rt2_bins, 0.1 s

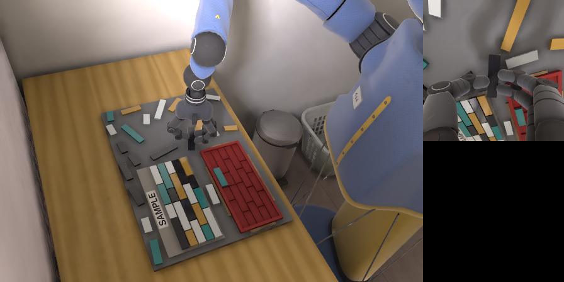R 633 -48 48, 0 0 -100, -100 -2 0, 14, tips 0 -19 159, 15 17 160, -15 17 160. Base. Camera 684 786 1033, -9 -64 -76, -100 3 9

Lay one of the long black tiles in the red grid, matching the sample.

0 120 142 130 127 128 133 255 128 128 128 128 128 128 128 128 128 128 128 128
